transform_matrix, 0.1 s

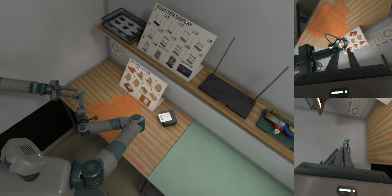R 630 -59 1142, 97 25 -1, -1 0 -100, 5. L 647 -27 1165, 29 -79 -54, 96 25 15, 34. Base. Camera -154 -392 2308, 57 -10 -82, -1 -99 11
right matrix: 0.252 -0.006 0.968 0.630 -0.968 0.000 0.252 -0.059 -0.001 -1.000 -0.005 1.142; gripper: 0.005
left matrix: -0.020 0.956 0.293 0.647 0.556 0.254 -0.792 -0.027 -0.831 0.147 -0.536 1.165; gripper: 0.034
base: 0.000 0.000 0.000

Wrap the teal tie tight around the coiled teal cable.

right matrix: 0.253 -0.005 0.967 0.630 -0.968 0.000 0.253 -0.060 -0.002 -1.000 -0.005 1.142; gripper: 0.000
left matrix: -0.052 0.956 0.289 0.649 0.656 0.251 -0.712 -0.026 -0.753 0.152 -0.641 1.166; gripper: 0.037
